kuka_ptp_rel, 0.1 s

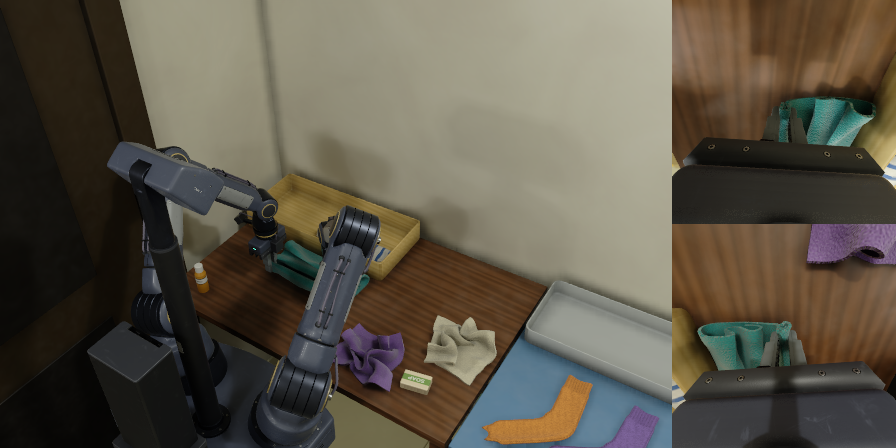R joints -21 51 6 91 -30 51 -43, 471 -4 37, 0 1 -100, -100 0 0, 12. L joints 7 36 6 102 -33 47 -68, 472 232 36, 0 0 -100, 100 0 0, 10. Torso joints 493. Base. Camera -607 -828 1376, 62 47 -63, 57 -82 -5

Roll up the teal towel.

R: PTP_REL {A1 -0.76, A2 -1.95, A3 0.47, A4 -0.67, A5 0.74, A6 3.09, A7 -0.22}
R: GRIP(6.3)
L: PTP_REL {A1 -0.30, A2 -2.25, A3 0.77, A4 -0.55, A5 1.16, A6 2.84, A7 -0.84}
L: GRIP(6.0)
